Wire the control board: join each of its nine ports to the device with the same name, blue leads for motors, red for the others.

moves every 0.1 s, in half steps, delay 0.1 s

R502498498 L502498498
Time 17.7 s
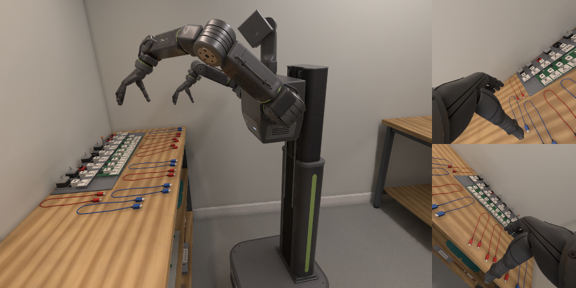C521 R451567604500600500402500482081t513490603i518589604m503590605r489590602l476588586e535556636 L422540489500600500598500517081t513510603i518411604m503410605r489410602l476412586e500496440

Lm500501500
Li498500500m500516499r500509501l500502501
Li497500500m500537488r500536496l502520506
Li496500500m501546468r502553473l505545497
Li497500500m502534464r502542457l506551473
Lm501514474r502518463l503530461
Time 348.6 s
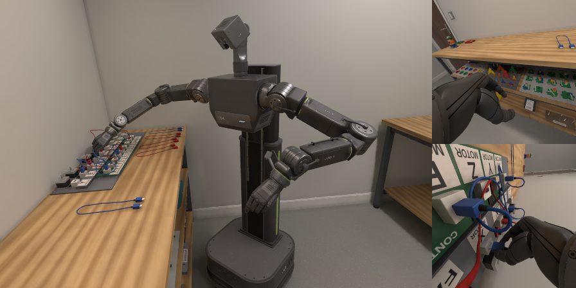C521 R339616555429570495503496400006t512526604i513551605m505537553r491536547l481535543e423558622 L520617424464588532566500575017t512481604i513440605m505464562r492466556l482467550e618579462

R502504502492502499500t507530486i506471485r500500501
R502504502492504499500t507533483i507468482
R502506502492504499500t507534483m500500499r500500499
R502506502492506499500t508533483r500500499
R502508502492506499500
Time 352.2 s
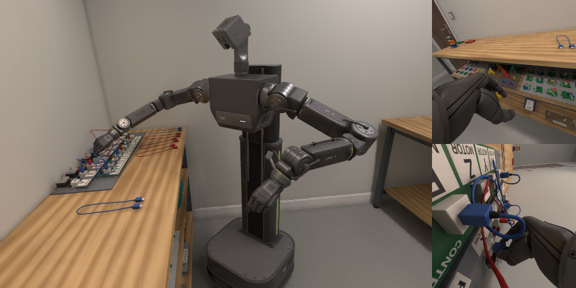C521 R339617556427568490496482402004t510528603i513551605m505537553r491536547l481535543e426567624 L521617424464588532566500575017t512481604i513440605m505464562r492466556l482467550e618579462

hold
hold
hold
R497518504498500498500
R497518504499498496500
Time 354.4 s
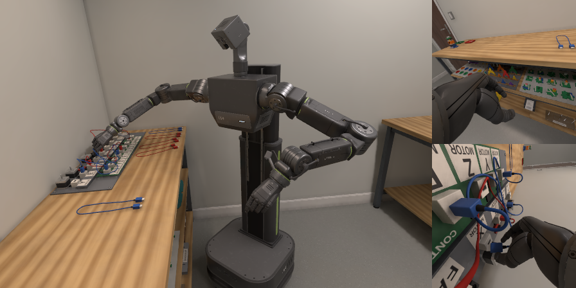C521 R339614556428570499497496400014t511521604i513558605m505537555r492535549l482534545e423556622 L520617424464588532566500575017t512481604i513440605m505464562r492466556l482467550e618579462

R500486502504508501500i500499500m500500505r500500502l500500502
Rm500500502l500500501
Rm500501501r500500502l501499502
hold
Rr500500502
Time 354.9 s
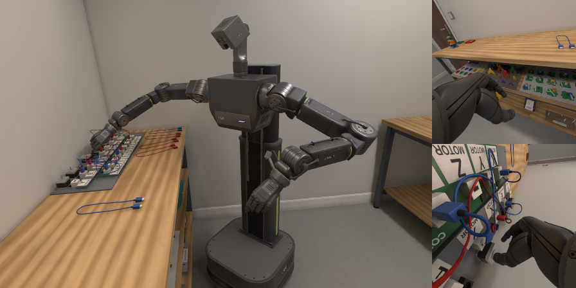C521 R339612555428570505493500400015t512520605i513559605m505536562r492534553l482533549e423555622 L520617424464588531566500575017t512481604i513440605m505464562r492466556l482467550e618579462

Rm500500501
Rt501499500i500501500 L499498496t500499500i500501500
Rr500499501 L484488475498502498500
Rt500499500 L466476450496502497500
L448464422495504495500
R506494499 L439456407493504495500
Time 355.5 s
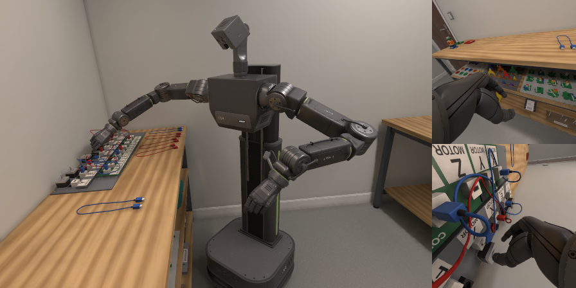C521 R339612555428569505493500400017t513519605i513560605m505536562r492534556l482532550e423555622 L517615419465589531566500575015t512480604i513441605m505464562r492466556l482467550e613578456

R525478498e523528522 L432450399491504494500
R547460496e539548535 L428448397491506492500
R569450487 L426448396491506492500
R585448478 L426448398491506492500
R599448464 L426450398491506494500
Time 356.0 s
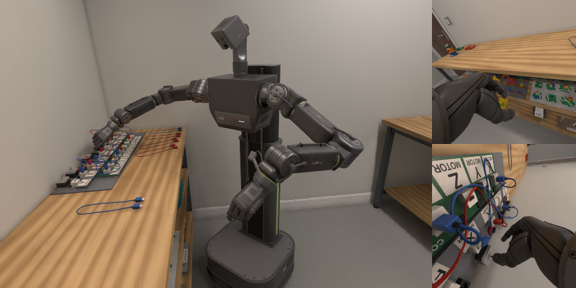C521 R344607555428570505493500400017t512519605i513560605m505536563r492533556l482532550e428560627 L505607401470591528569500573015t512480604i513441605m505464562r492466556l482467550e596583445

R613450452 L426450398491506494500e371474444
R625450446500498498500 L426450398491504494500e373454448
R631454443501498494500 L430452399489504492500
R634454441502494488500 L435454406
R631460443503490480500 L443460417491504494500
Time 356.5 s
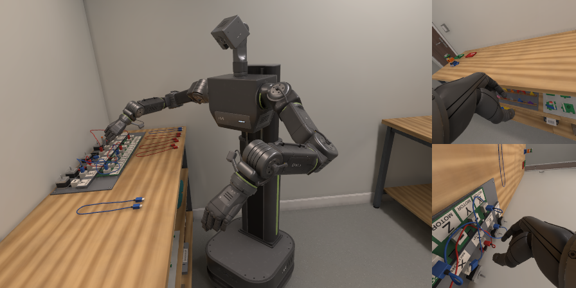C521 R366598546429570505493500400017t512519605i513560605m505536563r492533556l482532550e434569631 L491598380476594525572500570015t512480604i513441605m505464562r492466556l482467550e570578434

R622466447507486471500 L451466431
R613474456508484463500 L462474447492502497500
R604478461511482457500 L475484467
R597482465512482455500 L488494486496500497500
R593482465512480455500
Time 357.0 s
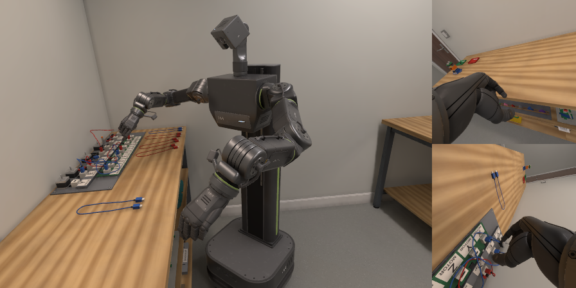C521 R389591535442581503501505400017t512519605i513560605m505536563r492533556l482532550e431565628 L481591366479595521573501568015t512480604i513441605m505464562r492466556l482467550e550566431

R591482466512482455500
R591484465512482455500
R589484466512482455500
R589484466510482455500
R589484466510480455500
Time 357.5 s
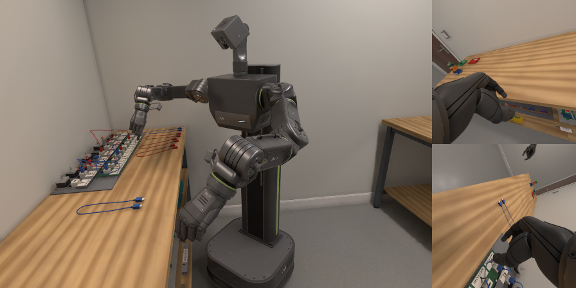C521 R408589528468594505516510402017t512519605i513560605m505536563r492533556l482532550e423554622 L480591365480596521573501568015t512480604i513441605m505464562r492466556l482467550e549565431

R589484466510482455500
R589484464510482455500e470430448
R589486464512482455500e469438440
R589486464510482455500e474440439
R589486464510482455500e475446433
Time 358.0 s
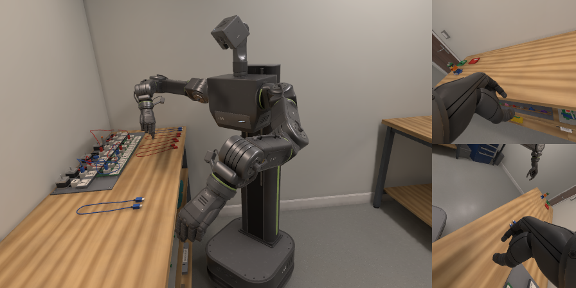C521 R426586522495599509531510405017t512519605i513560605m505536563r492533556l482532550e417541613 L480591365480596521573501568015t512480604i513441605m505464562r492466556l482467550e549565431

R589486464510482455500e477450431
R589486464510482455500e478456427
R587488464509482457500e478466423
R583490467509484459500
R574490470508486463500
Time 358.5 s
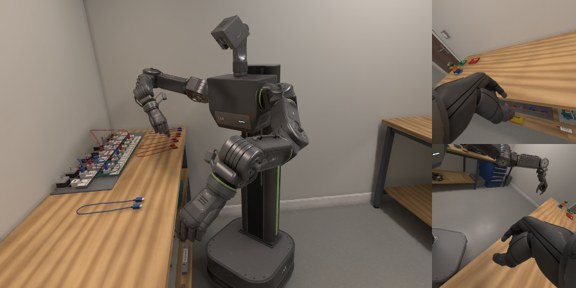C521 R444583515522596518545506411017t512519605i513560605m505536563r492533556l482532550e412531600 L481591365480596521573501568015t512480604i513441605m505464562r492466556l482467550e549565431

R563492474508488467500
R550494480506490475500
R532496489
R517498495501498492500
R508498499
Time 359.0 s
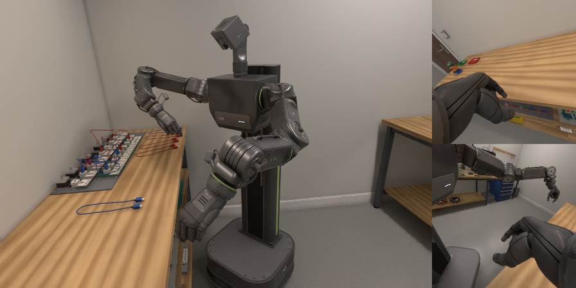C521 R456582510539589525553501415017t512519605i513560605m505536563r492533556l482532550e410529589 L481591365480596521573501568015t512480604i513441605m505464562r492466556l482467550e549565431

hold
hold
hold
L502498502 B500500495
B501501482
B501501463
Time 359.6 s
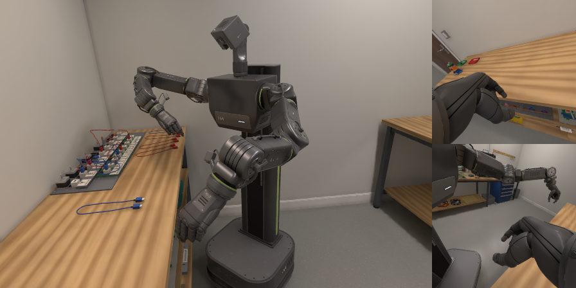C521 R457581510540588525553500415017t512519605i513560605m505536563r492533556l482532550e410529589 L480591365480596521573501568015t512480604i513441605m505464562r492466556l482467550e549565431

B502501447
B502501436
B502502432
B501502433
B501502441
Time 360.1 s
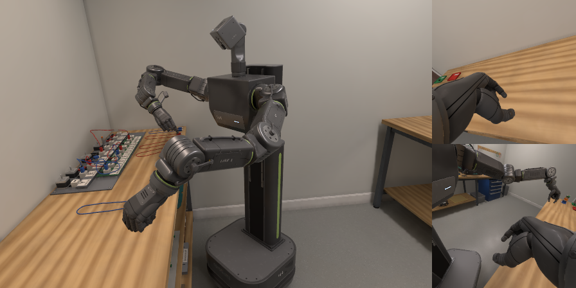C521 R450581524544588517536500407017t512519605i513560605m505536563r492533556l482532550e418529610 L446591377484596524585501553015t512480604i513441605m505464562r492466556l482467550e526565429

B501501453
B501501470
B501500486
B501501486
B501501472
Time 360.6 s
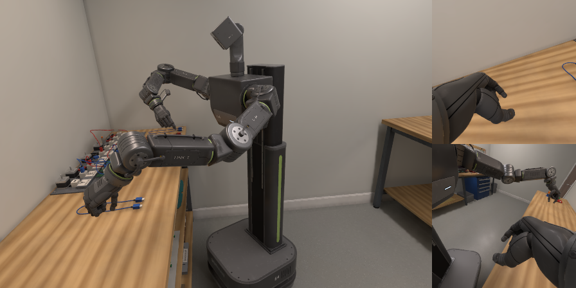C521 R447581536546588510522500403017t512519605i513560605m505536563r492533556l482532550e429529626 L422591391488596526591501540015t512480604i513441605m505464562r492466556l482467550e507565431

B502502453
B502502440
B502502433
B502502432
B502502438
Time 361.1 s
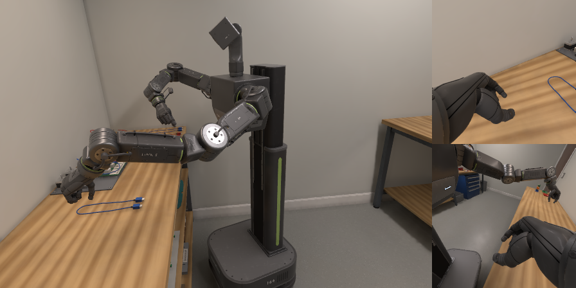C521 R445581551548588502504500400017t512519605i513560605m505536563r492533556l482532550e446529645 L393591414493596528597501523015t512480604i513441605m505464562r492466556l482467550e483565437

B502501449
B502501465
B501500482
B500501487
B500501478
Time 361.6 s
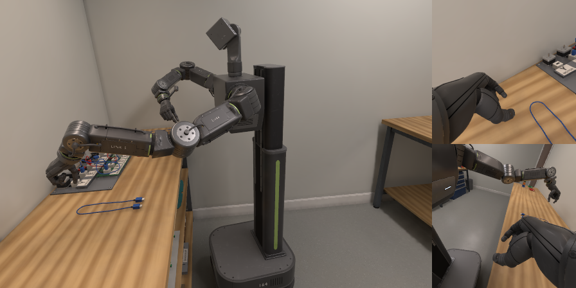C521 R445581562547588495490500400017t512519605i513560605m505536563r492533556l482532550e456529653 L376591433497596529600501509015t512480604i513441605m505464562r492466556l482467550e470565443

B501502459
B501502444
B501502435
B501502432
B501503435
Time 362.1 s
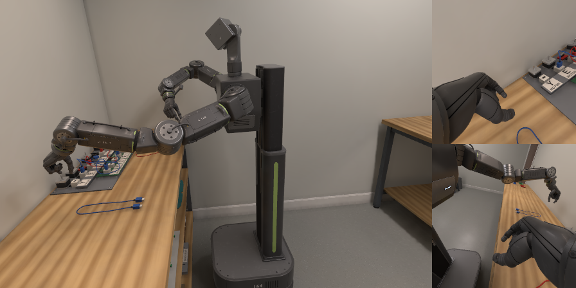C521 R448581574546588488476500403017t512519605i513560605m505536563r492533556l482532550e473529662 L360591457501596529600501494015t512480604i513441605m505464562r492466556l482467550e455565453

B501503444
B500502458
B500500476
B500500487
B500501483
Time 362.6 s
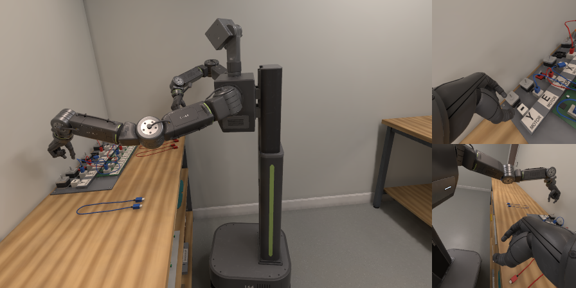C521 R454581588543588480459500409017t512519605i513560605m505536563r492533556l482532550e494529670 L346591488506596528597501477015t512480604i513441605m505464562r492466556l482467550e439565467

B500502467
B500502449
B500502437
B500503432
B500503433
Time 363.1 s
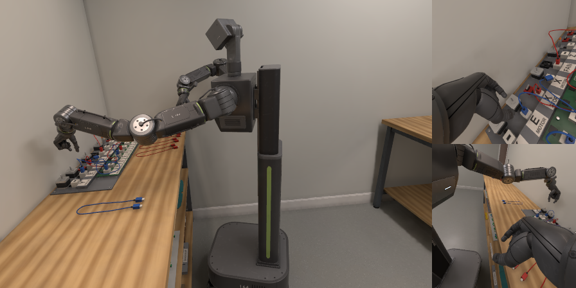C521 R461581598540588474445500416017t512519605i513560605m505536563r492533556l482532550e516529674 L339591516511596527592501462015t512480604i513441605m505464562r492466556l482467550e426565484

B501503439
B500502451
B500501468
hold
hold
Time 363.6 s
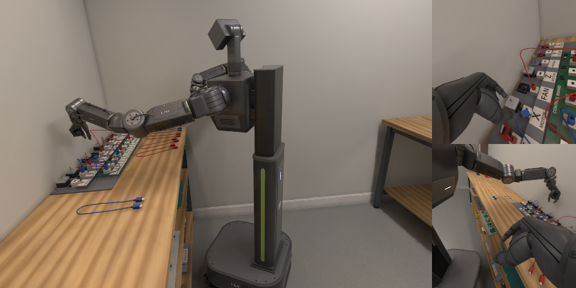C521 R470581609535588467432500427017t512519605i513560605m505536563r492533556l482532550e535529674 L337591548515596525585500447015t512480604i513441605m505464562r492466556l482467550e418565499

hold
hold
hold
hold
L500524498
L498550498
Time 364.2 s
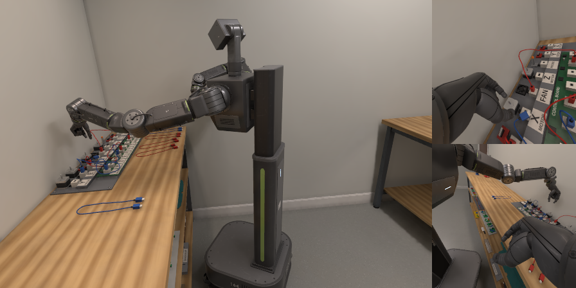C521 R471581609535588467432500427017t512519605i513560605m505536563r492533556l482532550e535529674 L337591549515596525585501447015t512480604i513441605m505464562r492466556l482467550e418565499

L498572498
L500576500
L502570500
L504560501
L504542499
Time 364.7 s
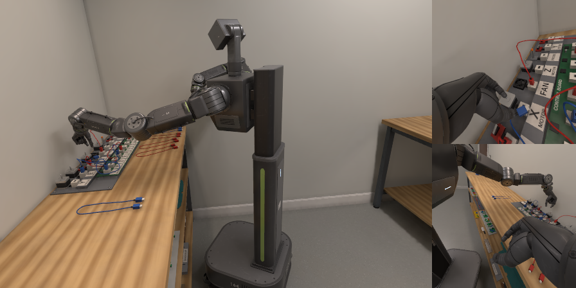C521 R470581609535588467432500427017t512519605i513560605m505536563r492533556l482532550e535529674 L336605549515596525585501447015t512480604i513441605m505464562r492466556l482467550e419571501

hold
L502508498
hold
hold
hold
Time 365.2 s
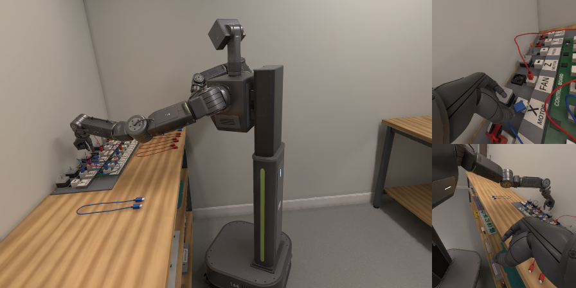C521 R471581609535588467432500427017t512519605i513560605m505536563r492533556l482532550e535529674 L336609549515596525585501447015t512480604i513441605m505464562r492466556l482467550e419572501

hold
hold
L504498499
hold
hold
L504498499
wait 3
L505514505502502500500
L507532509502504500500
L508546513502506498500
L508546513502508498500
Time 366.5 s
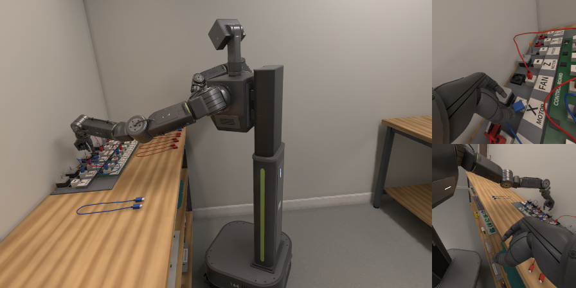C521 R471581609535588467432500427017t512519605i513560605m505536563r492533556l482532550e535529674 L337612550515595526584501446015t512480604i513441605m505464562r492466556l482467550e420573503

L507534509500506498500
hold
hold
hold
hold
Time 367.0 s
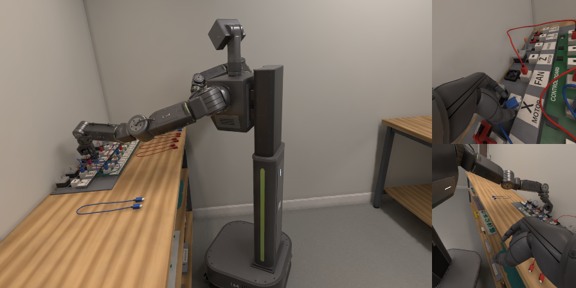C521 R471581609535588467432500427017t512519605i513560605m505536563r492533556l482532550e535529674 L337617551517595525582500443015t512480604i513441605m505464562r492466556l482467550e419573506

L504498499
L506502499
L506506501
L508512501
L508512501
L506508501
hold
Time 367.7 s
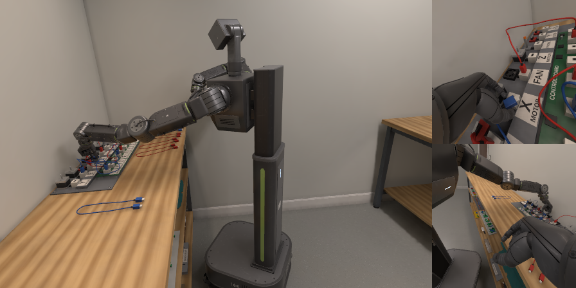C521 R471581609535588467432500427017t512519605i513560605m505536563r492533556l482532550e535529674 L338619552517595525582500443015t512480604i513441605m505464562r492466556l482467550e420574506

hold
hold
Lt500497500i500503500
Lt500496500i500505500
Lt500496500i500505500
Lt500496500i500506500
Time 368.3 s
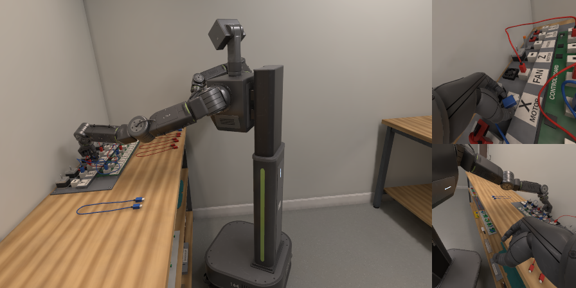C521 R471581609535588467432500427017t512519605i513560605m505536563r492533556l482532550e535529674 L338619552517595525582500443013t513478604i513442606m505464562r492466556l482467550e420574506

Lt500497500i500507499
Lt500497500i501508499
L504500499500500498500t500496500i501508499
Lt500501500i501505499
Lt500496499i501507498r500500499
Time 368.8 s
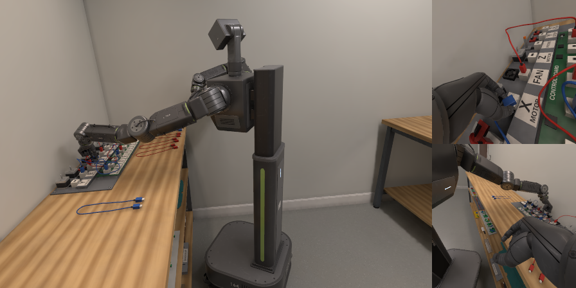C521 R471581609535588467432500427017t512519605i513560605m505536563r492533556l482532550e535529674 L337619552517595525582501443007t513474605i513445606m505464562r492466556l482467550e420574506

L506502499t501491497i502511496m500500498r500500498l500500498
Lt501488497i501510497m500500497r500500497
Li501510497l501500498
Lm500500497r500500498l501499498
Lr500500498
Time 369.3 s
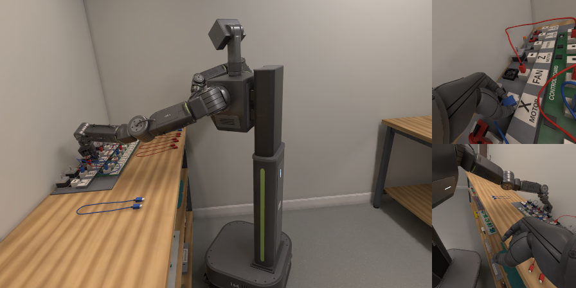C521 R471581609535588467432500427017t512519605i513560605m505536563r492533556l482532550e535529674 L338619552518595526582500443005t513474604i513448605m505463560r492466553l482467548e420574507

Lm500500497r500500498l500500498
hold
L502494498m500500497r500500498l500500498
L502468498
L502436498
L502400498m500499498r500499498l500499499
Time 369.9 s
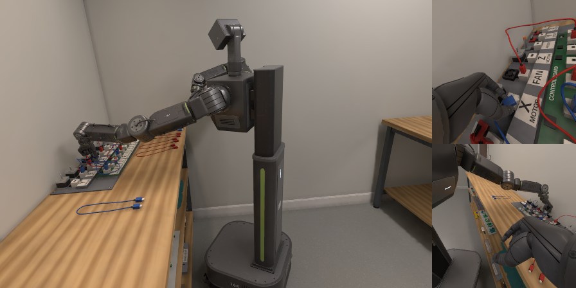C521 R470581609535588467432500427017t512519605i513560605m505536563r492533556l482532550e535529674 L337616552518595526582500443005t513473605i513447605m506463555r492467549l482466544e419573505

L505382497
L505384497
L504402499
L504438499
Lt502489497r499499499l500500499
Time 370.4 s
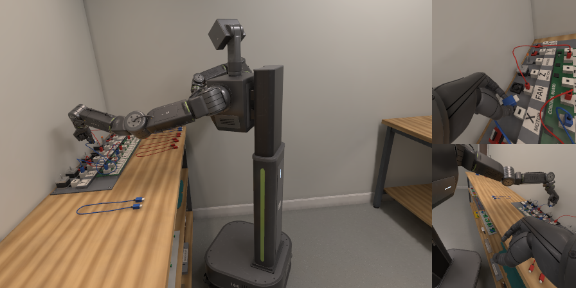C521 R471581609535588467432500427017t512519605i513560605m505536563r492533556l482532550e535529674 L338597552518595525582500443006t513473605i513447605m506462553r492466548l482465543e418568502

L502488498
hold
hold
L509496497
L533486483e513522449
L564476466500502502500e521528398
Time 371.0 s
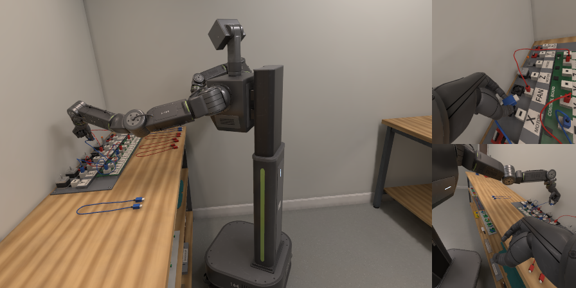C521 R471581609535588467432500427017t512519605i513560605m505536563r492533556l482532550e535529674 L338594552518595526582500443006t513473605i513447605m506462553r491465547l482465542e418567501

L600466450e535524354
L625464444502504500500e547506338
L644474451e557492341
L654488465501504496500
L659502484501506496500
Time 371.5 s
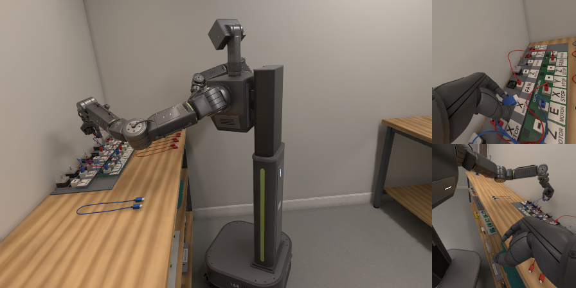C521 R471581608535588467432500427017t512519605i513560605m505536563r492533556l482532550e535529674 L358589542516595526582502443006t513473605i513447605m506462553r491465547l482465542e427569470

L660512498
L659522508
L656534514500504498500
L649550519500504498500
L640566521500506498500
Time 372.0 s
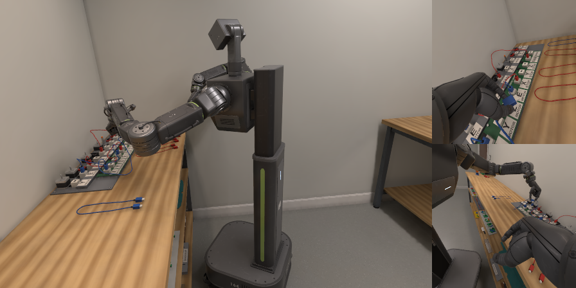C521 R471581609535588467432500427017t512519605i513560605m505536563r492533556l482532550e535529674 L388592543517595525581502441006t513473605i513447605m506462553r491465547l482465542e439567453

L630582526500506500500
L619594528502506502500
L608602530502506502500
L599600529502506502500
L581594526
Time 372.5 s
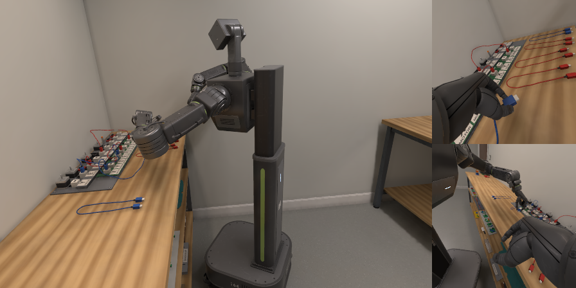C521 R471581609535588467432500427017t512519605i513560605m505536563r492533556l482532550e535529674 L410608547516596524579502438006t513473605i513447605m506462553r491465547l482465542e444568450

L564582519
L540570513500502502500t500489496r500499500
L523556506
L510538502
L504522501
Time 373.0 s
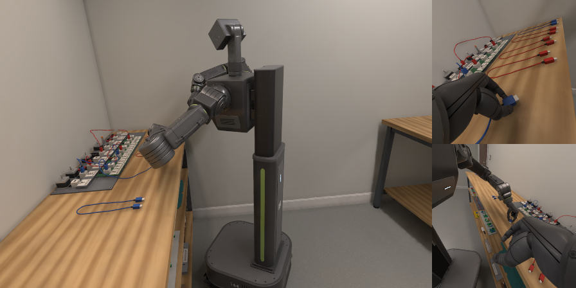C521 R471581609535588467432500427017t512519605i513560605m505536563r492533556l482532550e535529674 L422624551516596524577503437006t513473604i513447605m506462553r491464547l482465542e446577451

hold
hold
hold
Lt501495499i501505499
Lt500501500i500501500
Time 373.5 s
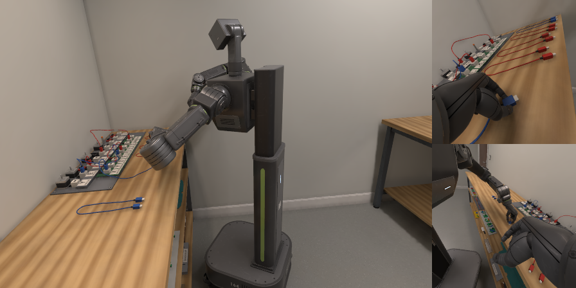C521 R471581609535588467432500427017t512519605i513560605m505536563r492533556l482532550e535529674 L422627551516596524577503437006t512473604i513447606m506462553r491464547l482465542e447579451

Li500499500
Lt500502500i500499500
Lt500503500i500498499
Lt500504500i500498499
Lt500508501i500495500m500501503r500501503l500501502
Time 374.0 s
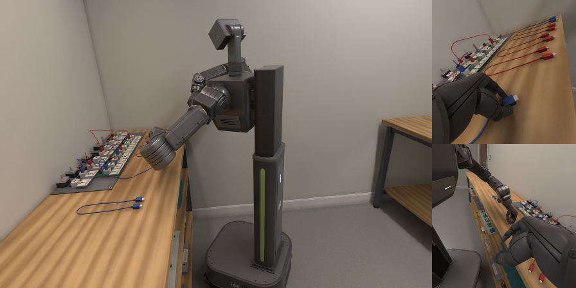C521 R471581609535588467432500427017t512519605i513560605m505536563r492533556l482532550e535529674 L422627551516596524577503437008t512474604i513444606m506462553r491464547l482465542e447579451

Lt500509501i500496500m500501506l500501504
Lt500510501i500498500m500501506r500502504l500501503
Lt500509501m500500505r500501504l501501505
Lm500500504r500501504
Lt499506501m500500502r500500504
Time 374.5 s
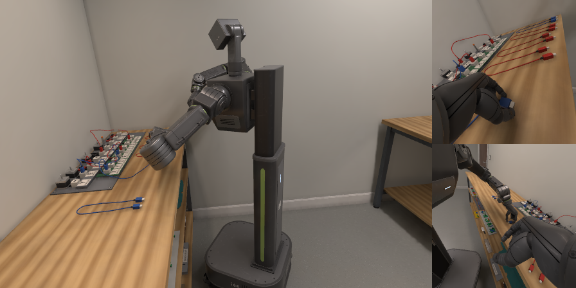C521 R471581609535588467432500427017t512519605i513560605m505536563r492533556l482532550e535529674 L422627551516596524577503437017t513481604i513440605m506464560r491466552l482467547e447579451

L501488494m500500501r500500502
L496466489l500500501
L492446485t499502500
L492436485502500500500t500496500
L494446485m500500501
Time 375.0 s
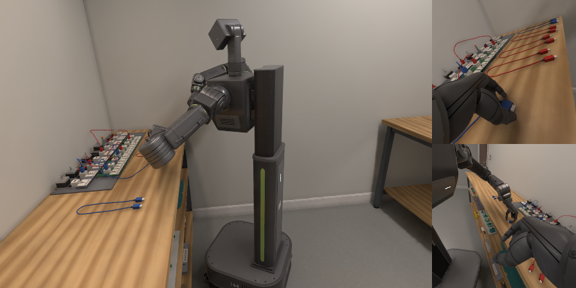C521 R471581609535588467432500427017t512519605i513560605m505536563r492533556l482532550e535529674 L421622550516596524577503437022t512486605i513440605m506464562r491466555l482467550e446574449

Lt500496500
hold
hold
hold
hold
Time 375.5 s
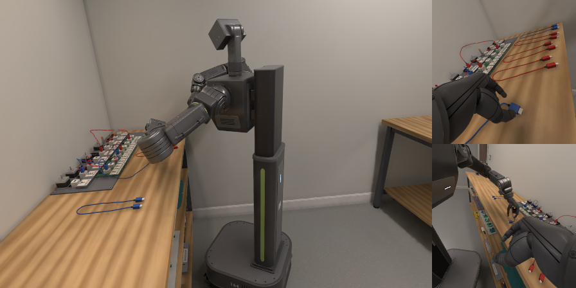C521 R471581609535588467432500427017t512519605i513560605m505536563r492533556l482532550e535529674 L420616548516596525577504437017t512482605i513440605m506464562r491466555l482467550e446571448

hold
hold
L500500500
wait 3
L493488479503508492500
L485478457509514485500
L475464433514522478500
L468456422518526475500
